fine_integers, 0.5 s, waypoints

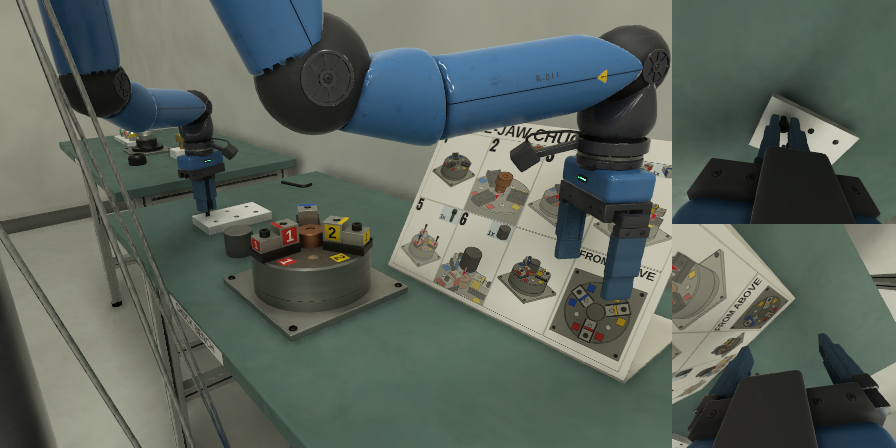R 524 -334 143, 0 0 -100, -47 -88 0, 94. L 297 461 47, 0 0 -100, 93 38 0, 15. Base. Camera 16 -622 398, 47 81 -35, 86 -51 -3
52362,-33426,14261,30480,-7602,39,9400,29716,46149,4746,17510,26073,-42,1497,0,0,0

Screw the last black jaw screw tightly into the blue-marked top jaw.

52358,-33428,14260,30481,-7602,38,9400,31026,41063,11376,19015,25078,-59,17,11,-4,-1
